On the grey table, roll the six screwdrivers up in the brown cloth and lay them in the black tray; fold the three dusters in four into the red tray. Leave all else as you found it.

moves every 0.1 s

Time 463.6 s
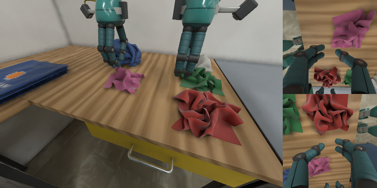C538 R528523318500600500466500406027t500477645i512521647m488521646e590468275 L484523334500600500534500594027t500522645i512479647m488478646e416452303 E512538

B500525504
B499523503
B499520503
B500518503
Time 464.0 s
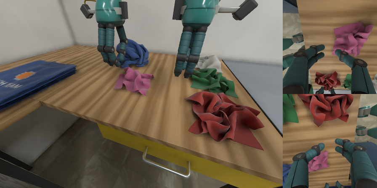C538 R527527313500600500465500406027t500477645i512521647m488521646e589472269 L482527330500600500535500594027t500522645i512479647m488478646e416455299 E512538

B500515503
B500513502
B500510501
B500507501
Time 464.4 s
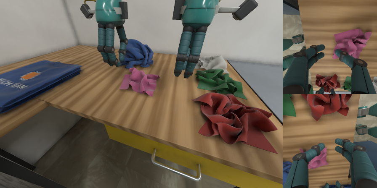C537 R528525314500600500466500406027t500477645i512521647m488521646e590469271 L483525331500600500535500594027t500522645i512479647m488478646e416453300 E512538

B500504501
hold
hold
hold
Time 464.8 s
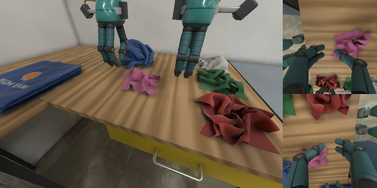C538 R529529310500600500466500406027t500477645i512521647m488521646e590473267 L484529327500600500535500594027t500522645i512479647m488478646e417457296 E512538

L500503502500499500500
L500508504500497500500
L501513505501495500500
L502515507501494500500
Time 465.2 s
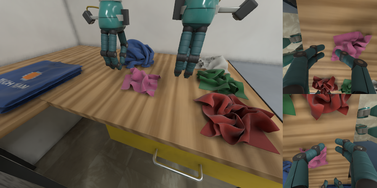C538 R529529310500600500466500406027t500477645i512521647m488521646e590473267 L485533328500600501530499595027t500522645i512479647m488478646e418459297 E512538

L502516508501494500500
L501516508501494500500
L501517507501493499500
L501517507501493499500
